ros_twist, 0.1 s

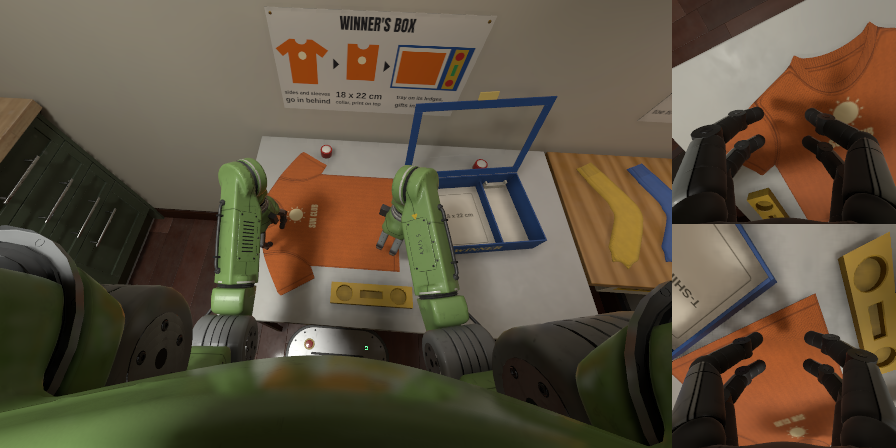R 407 -130 84, 0 0 -100, -92 40 0, 46, tips 18 -31 147, 18 31 146, -18 31 146, -18 -31 146. L 404 213 78, 0 0 -100, 92 -40 0, 45, tips 18 31 147, 18 -31 147, -18 -31 147, -18 31 147. Base. Camera 94 5 787, 44 3 -90, 7 -100 0

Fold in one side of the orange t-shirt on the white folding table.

right_twist: {linear: {x: 0.007, y: 0.004, z: -0.046}, angular: {x: 0.01, y: 0.05, z: 0.53}}
right_gripper: {position: 0.046}
right_thumb: {thumb_x: 0.000, thumb_y: 0.000, thumb_z: 0.000}
right_index: {index_x: 0.000, index_y: 0.000, index_z: 0.000}
right_middle: {middle_x: 0.000, middle_y: 0.000, middle_z: 0.000}
right_ring: {ring_x: 0.000, ring_y: 0.000, ring_z: 0.000}
left_twist: {linear: {x: 0.004, y: 0.009, z: -0.041}, angular: {x: 0.00, y: 0.00, z: 0.53}}
left_gripper: {position: 0.045}
left_thumb: {thumb_x: 0.000, thumb_y: 0.000, thumb_z: 0.000}
left_index: {index_x: 0.000, index_y: 0.000, index_z: 0.000}
left_middle: {middle_x: 0.000, middle_y: 0.000, middle_z: 0.000}
left_ring: {ring_x: 0.000, ring_y: 0.000, ring_z: 0.000}
cmd_vel: {linear: {x: 0.000, y: 0.000}, angular: {z: 0.00}}
